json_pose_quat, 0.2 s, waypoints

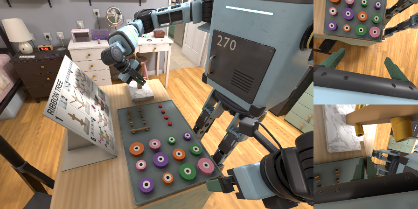R 368 -269 128, -65 2 -76, -74 -22 64, 9. L 395 316 191, -9 -36 -93, -97 26 0, 110. Base. Camera 637 368 530, -39 -68 -62, -88 47 4
{"right": {"position": [0.368, -0.269, 0.128], "rotation": [0.212, 0.729, -0.588, -0.278], "gripper": 0.009}, "left": {"position": [0.395, 0.316, 0.191], "rotation": [0.149, 0.598, -0.779, 0.117], "gripper": 0.110}, "base": [0.000, 0.000, 0.000]}

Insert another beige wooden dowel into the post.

{"right": {"position": [0.367, -0.274, 0.125], "rotation": [0.212, 0.729, -0.589, -0.278], "gripper": 0.000}}
